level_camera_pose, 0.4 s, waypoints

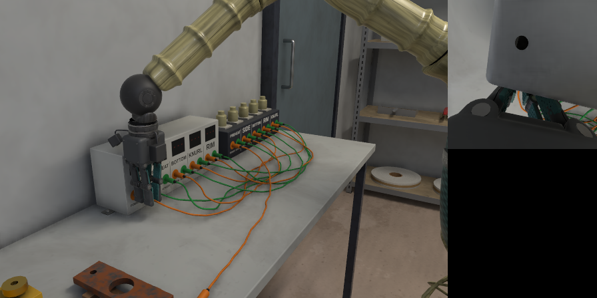R -177 377 800, -1 100 1, 54 0 84, 12. Camera 433, 0 32 95, 100 1 0
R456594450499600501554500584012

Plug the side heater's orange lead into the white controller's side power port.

R453594452498600501554500584006
